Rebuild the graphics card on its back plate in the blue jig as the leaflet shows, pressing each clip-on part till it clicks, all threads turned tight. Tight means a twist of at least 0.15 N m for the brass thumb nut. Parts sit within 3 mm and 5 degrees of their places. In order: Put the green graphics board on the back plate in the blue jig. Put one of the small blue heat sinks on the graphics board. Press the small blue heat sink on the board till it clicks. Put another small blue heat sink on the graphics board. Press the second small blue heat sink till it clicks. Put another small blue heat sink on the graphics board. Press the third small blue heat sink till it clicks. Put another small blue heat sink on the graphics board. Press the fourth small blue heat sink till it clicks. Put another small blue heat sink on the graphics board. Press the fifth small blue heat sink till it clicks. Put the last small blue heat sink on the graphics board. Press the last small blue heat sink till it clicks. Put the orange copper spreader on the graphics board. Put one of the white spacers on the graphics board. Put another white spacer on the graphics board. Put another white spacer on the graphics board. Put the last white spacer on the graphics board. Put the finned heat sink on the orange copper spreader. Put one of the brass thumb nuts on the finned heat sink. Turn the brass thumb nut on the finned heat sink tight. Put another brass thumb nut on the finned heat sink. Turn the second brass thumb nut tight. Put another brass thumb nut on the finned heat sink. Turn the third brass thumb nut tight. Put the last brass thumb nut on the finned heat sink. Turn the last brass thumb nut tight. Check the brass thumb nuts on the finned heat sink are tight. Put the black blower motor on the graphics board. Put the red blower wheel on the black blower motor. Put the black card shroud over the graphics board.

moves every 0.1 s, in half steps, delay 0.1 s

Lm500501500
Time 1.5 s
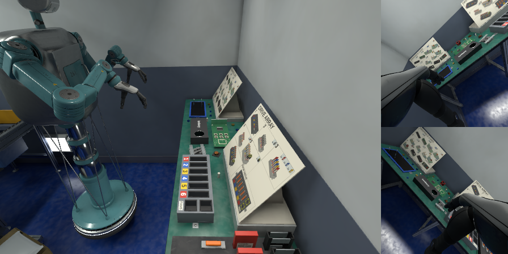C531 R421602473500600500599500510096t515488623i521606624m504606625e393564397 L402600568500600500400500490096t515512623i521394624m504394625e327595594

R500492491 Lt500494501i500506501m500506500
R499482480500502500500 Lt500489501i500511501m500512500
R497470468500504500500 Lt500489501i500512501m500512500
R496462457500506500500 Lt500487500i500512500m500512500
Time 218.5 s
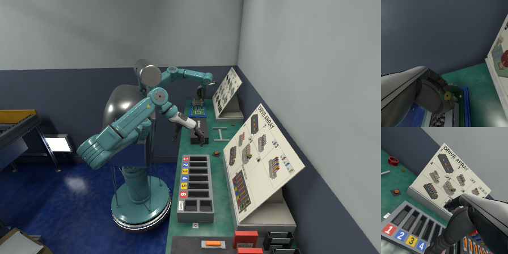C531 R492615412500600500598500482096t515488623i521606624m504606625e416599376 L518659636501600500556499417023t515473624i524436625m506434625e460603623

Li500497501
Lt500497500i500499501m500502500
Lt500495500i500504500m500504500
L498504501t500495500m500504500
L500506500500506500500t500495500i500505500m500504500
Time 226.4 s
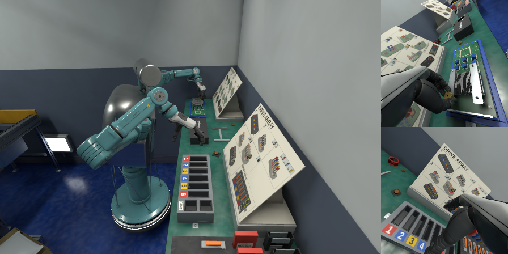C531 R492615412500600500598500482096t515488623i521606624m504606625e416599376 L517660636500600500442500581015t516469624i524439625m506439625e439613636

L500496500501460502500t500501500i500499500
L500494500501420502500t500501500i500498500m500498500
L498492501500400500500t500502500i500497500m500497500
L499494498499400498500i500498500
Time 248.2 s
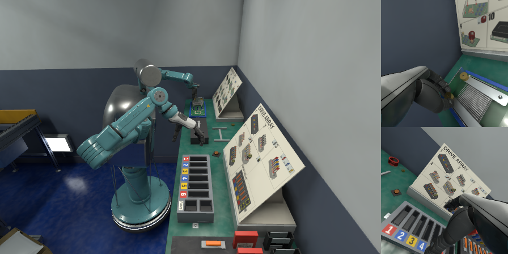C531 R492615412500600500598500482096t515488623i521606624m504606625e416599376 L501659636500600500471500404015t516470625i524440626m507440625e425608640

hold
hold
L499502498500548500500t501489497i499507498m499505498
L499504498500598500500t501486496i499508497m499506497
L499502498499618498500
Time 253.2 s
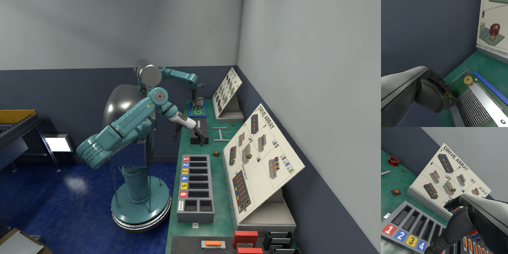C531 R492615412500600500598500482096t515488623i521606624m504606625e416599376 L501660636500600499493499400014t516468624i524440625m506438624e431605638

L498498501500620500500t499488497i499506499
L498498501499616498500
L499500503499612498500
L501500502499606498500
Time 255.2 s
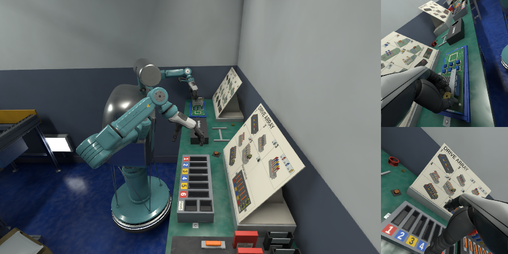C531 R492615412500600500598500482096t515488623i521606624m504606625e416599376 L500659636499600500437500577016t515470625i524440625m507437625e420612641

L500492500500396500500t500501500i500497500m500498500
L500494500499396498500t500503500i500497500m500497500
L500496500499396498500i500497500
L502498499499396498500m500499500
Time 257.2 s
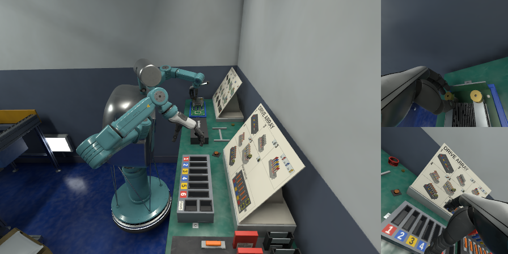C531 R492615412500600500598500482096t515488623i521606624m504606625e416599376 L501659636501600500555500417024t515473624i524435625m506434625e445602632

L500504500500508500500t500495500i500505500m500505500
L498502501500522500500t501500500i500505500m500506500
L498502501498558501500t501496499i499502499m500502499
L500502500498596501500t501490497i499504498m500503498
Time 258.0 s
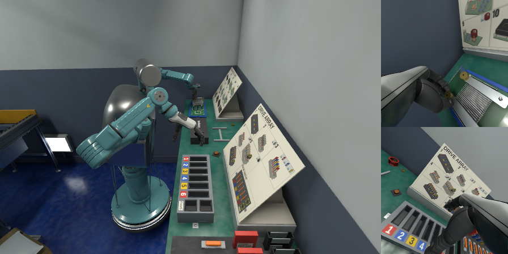C531 R492615412500600500598500482096t515488623i521606624m504606625e416598376 L501660636500600499456499410014t516467624i524438625m506439625e421609641

L500498500500616500500t500488497m500505498
L500498500499612498500
L500498500499608498500
L500500500499604498500
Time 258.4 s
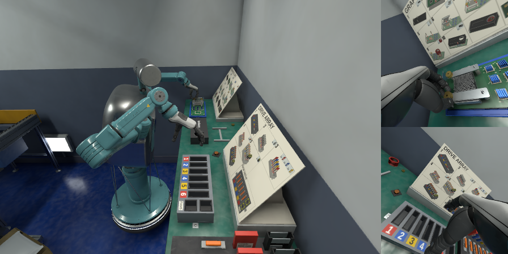C531 R492615412500600500598500482096t515488623i521606624m504606625e416598376 L500660636499600499408499462014t515467624i524439625m506439625e408616641

L500500500499602498500
L498500501500600500500
L498500501500602500500
L499500498500608500500
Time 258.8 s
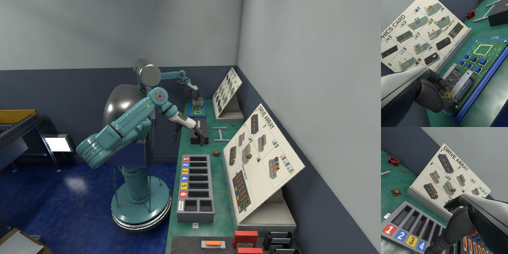C531 R492615412500600500598500482096t515488623i521606624m504606625e416598376 L500660636499600500405499533014t515467624i524439625m506439625e407617641

L499498498499608498500
L501498497499574498500e561476496
L501498497499532498500
hold
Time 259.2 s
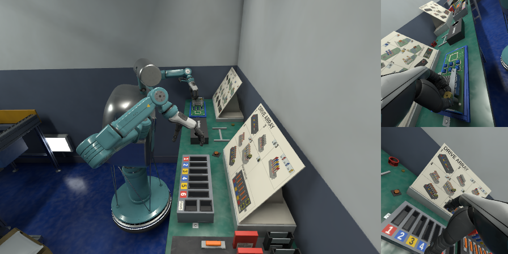C531 R492615412500600500598500482096t515488623i521606624m504606625e416598376 L500660636500600499441500581014t515468624i524439625m506439625e420612641

hold
L499498498503498501500t501490497i499505499m500504499
L499496498503488501500t500496499i500502500m500502500
L500494500500452500500t500501500i500499500m500499500
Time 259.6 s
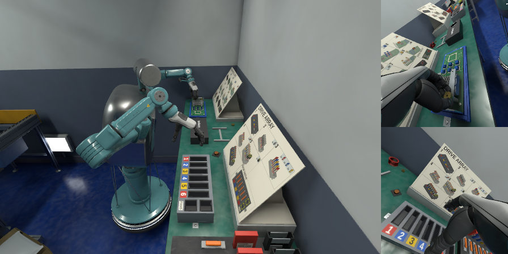C531 R492615412500600500598500482096t515488623i521606624m504606625e416598376 L500660636500600500441500581014t515468624i524439625m506439625e421611641

L499492498500414500500t500501500i500499500
L499492498500396500500t501501500i500498500m500498500
L502492499499394498500t501502500i500497500m500498500
L502494499499396498500t500503500i500497500m500497500
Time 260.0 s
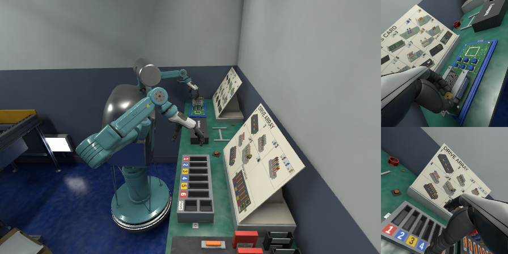C531 R492615412500600500598500482096t515488623i521606624m504606625e416598376 L500658636499600500403499525019t515470625i525437626m506436625e407616641

L500496500499398498500t500503500i500497500
L500500500500398500500m500499500
L503500501500394500500i499499500
L503500501502390499500
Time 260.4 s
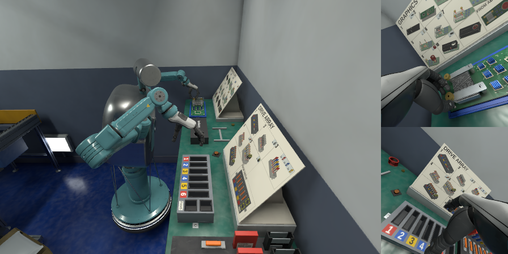C531 R492615412500600500598500482096t515488623i521606624m504606625e416598376 L500658636499600499408499462024t514473625i524434626m506434625e406617641

Re501500502 L503500501502384499500e580458497
L500500500500378500500t501500500
L499496503501376502500
L500502500501376502500e614454472
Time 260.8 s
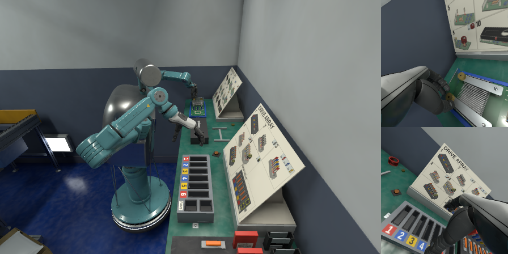C531 R492615412500600500598500482096t515488623i521606624m504606625e416598376 L501658636501600499466499406024t515473625i524434626m506434625e420610641

L501504502501376502500
L500508500502380504500e599480460
L499508498499416503500e566488470
L499502498501462502500
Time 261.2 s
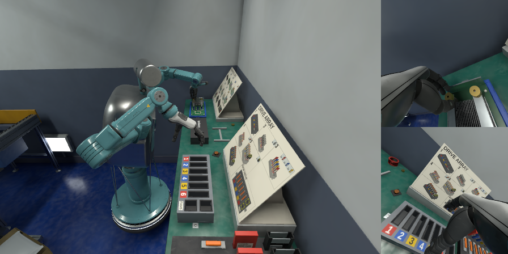C531 R492615412500600500598500482096t515488623i521606624m504606625e416599376 L501659636501600500552500415024t515473625i523435625m506434625e444603633

L498500501
hold
hold
L500502500t500495500i500505500m500505500
L500504500500502500500t500494500
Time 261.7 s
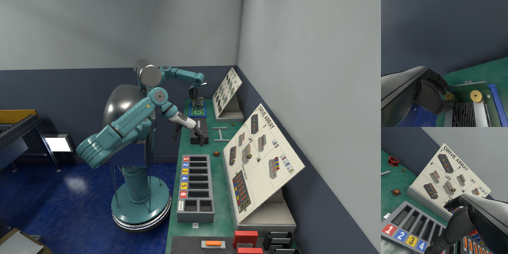C531 R492615412500600500598500482096t515488623i521606624m504606625e416599376 L501659636500600501556500417024t515473625i523435626m506434625e445603632

L500504500500508500500i500506500m500505500
L500502500500522500500t500500499i500505500m500505500
L500502500498560501500t500495498i500503499m500502499
L500502500498596501500t500489497i499504498m500503498
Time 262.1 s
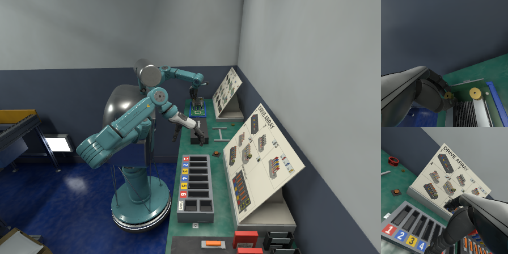C531 R492615412500600500598500482096t515488623i521606624m504606625e416599376 L501659636500600501545500411016t516470625i524439626m506439626e444603633

L500500500499616498500t501485496i499506497m500504497e406520535
L500500500499620498500m500505498
L500500500499622498500
L500500500500620500500
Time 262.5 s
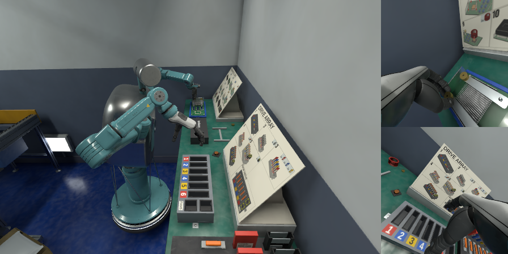C531 R492615412500600500598500482096t515488623i521606624m504606625e416598376 L501660636500600499465499406014t516468624i524439625m506439625e426607639

L500500500500616500500
L500500500499612498500
L498500501499608498500
L498500501499604498500
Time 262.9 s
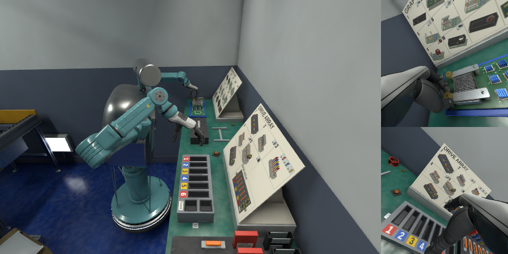C531 R492615412500600500598500482096t515488623i521606624m504606625e416598376 L500660636499600500408499462014t516468624i524439625m506439625e408616641

L500500500499600498500
L500500500500600500500
L500500500500602500500
L500500500500606500500
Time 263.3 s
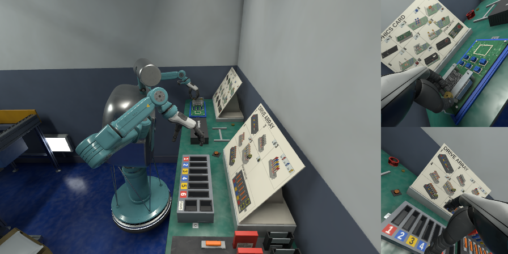C531 R492615412500600500598500482096t515488623i521606624m504606625e416598376 L500660636499600500409499541014t516468624i524439625m506439625e409616641

L500500500500606500500
L502498499499574498500e563476496
L501498497499534498500
hold
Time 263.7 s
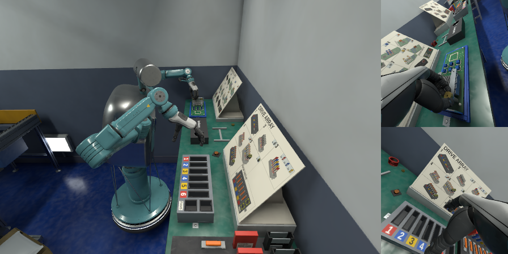C531 R492615412500600500598500482096t515488623i521606624m504606625e416598376 L500660636500600499441500581014t516468624i524439625m506439625e420612641

hold
L500498500500498500500t500490497
L500496500500488500500t500496499i499502499m500502499
L499494498501452502500t500501500i500499500m500499500
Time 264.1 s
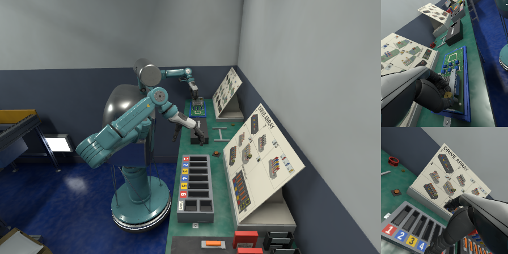C531 R492615412500600500598500482096t515488623i521606624m504606625e416598376 L500660636500600499441500581014t516468624i524439625m506439625e421612641

L499492498501414502500t500501500
L499492498502396499500t501501500i500498500m500498500
L500492500501394497500t501502500i500497500m500498500
L500496500499396498500i500497500m500498500
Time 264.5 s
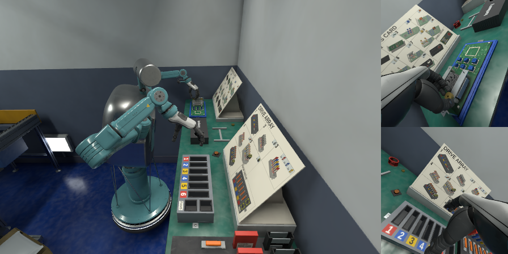C531 R492615412500600500598500482096t515488623i521606624m504606625e416598376 L500658636499600500406499534018t516470624i524437625m506436626e410615641

L502498499499398498500t500502500m500498500
L502500499500398500500i500498500
L502498499500394500500t499501500
L503498501500390500500
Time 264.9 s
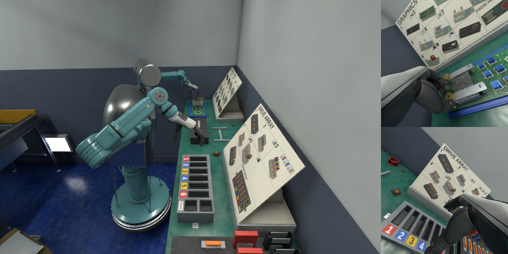C531 R492615412500600500598500482096t515488623i521606624m504606625e416598376 L500658636499600499412499453023t516472624i524434625m506434626e408616641

Re501500502 L501500502502384499500e580460497
L501502502502378499500
L501498502503376501500
L500500500499376503500e611456472
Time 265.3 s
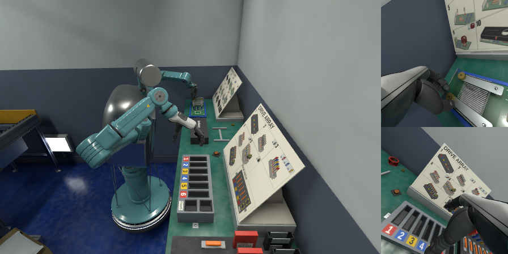C531 R492615412500600500598500482096t515488623i521606624m504606625e416598376 L501658636501600499466500406024t516472624i524434625m506434626e420610641

L500504500499376503500
L500508500501380502500e597476461
L499508498501416502500e565478469
L500502500501464502500
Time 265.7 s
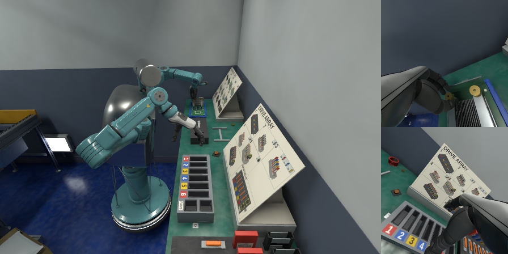C531 R492616412500600500598500482096t515488623i521606624m504606625e416599376 L501659636501600500548499412023t516472624i524435625m506434626e442604634

hold
hold
L502502499500500500500
hold
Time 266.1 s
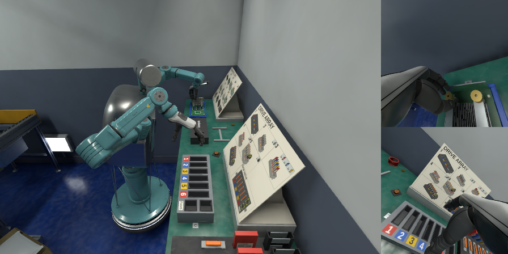C531 R492615412500600500598500482096t515488623i521606624m504606625e416599376 L501659636500600500555500417023t516472624i524434625m506434626e445602632

L500500500i500499501
Lt500495500i500503501m500505500
L501502502i500504500m500506500
L501504502500502500500i500506500
L500504500500510500500t500499499i500503499m500501499
